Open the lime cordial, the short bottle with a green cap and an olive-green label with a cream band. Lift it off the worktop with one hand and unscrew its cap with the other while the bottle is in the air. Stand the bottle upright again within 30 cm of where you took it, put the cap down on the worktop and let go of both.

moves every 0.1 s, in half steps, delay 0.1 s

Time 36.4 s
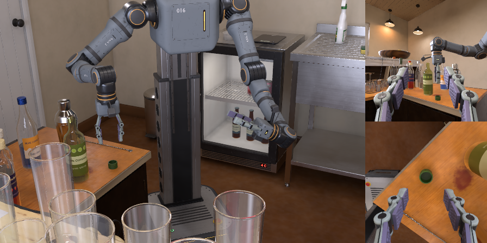C522 R433660628500600500405500470057e396614700 L544647640414454478475500597057e570630717

hold
hold
hold
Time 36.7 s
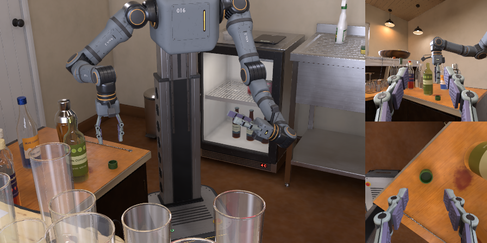C522 R433660628500600500405500470057e396614700 L544647640414454478475500597057e570630717

done
